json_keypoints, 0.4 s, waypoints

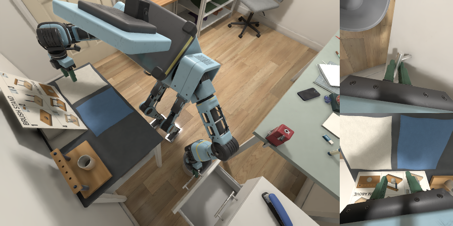R 434 -270 943, 15 3 -99, -20 98 0, 50. L 240 524 437, 32 58 -75, 4 78 62, 12. Base. Camera 497 475 1567, -38 -32 -87, -69 72 3
{"right": {"points": [415.4, -274.1, 1061.5, 440.7, -304.8, 943.0, 427.0, -236.0, 943.0]}, "left": {"points": [201.6, 454.0, 526.9, 241.0, 536.0, 447.0, 239.8, 511.2, 427.2]}, "base": [0.0, 0.0, 0.000]}

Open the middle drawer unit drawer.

{"right": {"points": [415.2, -274.6, 1061.6, 440.5, -305.2, 943.1, 426.8, -236.4, 943.2]}, "left": {"points": [194.2, 332.3, 526.4, 233.6, 409.3, 442.5, 232.7, 393.3, 430.0]}, "base": [0.0, -0.1, 0.000]}
